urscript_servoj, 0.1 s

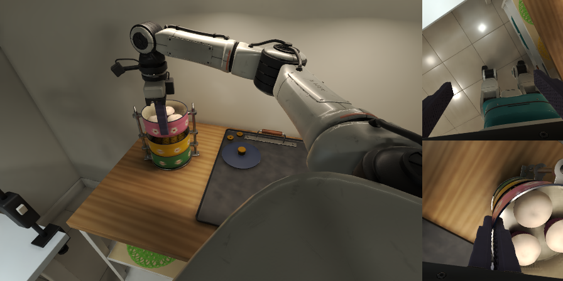R joints 91 51 -83 72 89 -98 -24, 543 -382 183, -1 0 -100, 70 -71 -1, 4. L joints 139 21 -89 88 -44 108 -105, 333 68 469, 0 0 -100, 0 -100 0, 128. Torso joints 392. Base. Head -53 39. Camera 122 -68 552, 47 -62 -63, -79 -61 0
servoj([1.5942, 0.8947, -1.4572, 1.2593, 1.5505, -1.7040, -0.4105]) # right
rq_move(246) # right
servoj([2.4187, 0.3709, -1.5483, 1.5281, -0.7626, 1.8924, -1.8367]) # left
rq_move(0) # left
set_torso([0.392])
set_base([0.000, 0.000, 0.0000])
set_head([-0.9177, 0.6842])

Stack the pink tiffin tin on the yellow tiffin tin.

servoj([1.5586, 0.9036, -1.4593, 1.2797, 1.5333, -1.6660, -0.4007]) # right
rq_move(255) # right
servoj([2.4195, 0.3721, -1.5478, 1.5293, -0.7619, 1.8926, -1.8359]) # left
set_base([0.000, 0.000, -0.0002])
